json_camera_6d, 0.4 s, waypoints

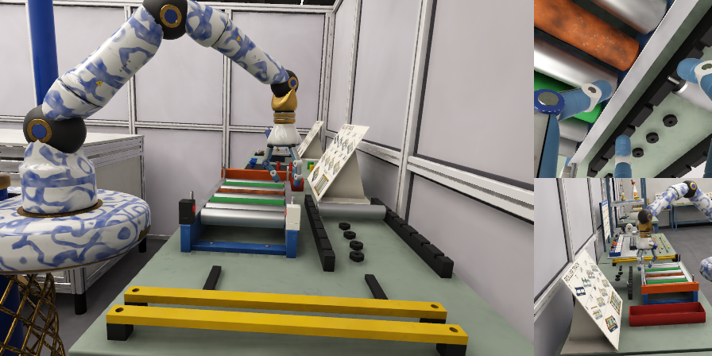R 49 -2 893, 1 98 20, 100 0 -4, 80, tips 0 -21 146, 54 31 146, -53 31 147. Base. Camera 286, 4 -98 -19
{"arm": {"position": [0.049, -0.002, 0.893], "rotation": [0.036, -0.198, 0.980, 0.999, -0.005, -0.038], "gripper": 0.080, "thumb": [0.000, -0.021, 0.146], "index": [0.054, 0.031, 0.146], "middle": [-0.053, 0.031, 0.147]}, "base": [0.000, 0.000, 0.000]}

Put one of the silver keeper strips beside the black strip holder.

{"arm": {"position": [0.047, 0.018, 0.897], "rotation": [0.036, -0.198, 0.980, 0.999, -0.005, -0.038], "gripper": 0.081, "thumb": [0.000, -0.020, 0.146], "index": [0.054, 0.031, 0.146], "middle": [-0.053, 0.031, 0.147]}, "base": [0.000, 0.000, 0.000]}
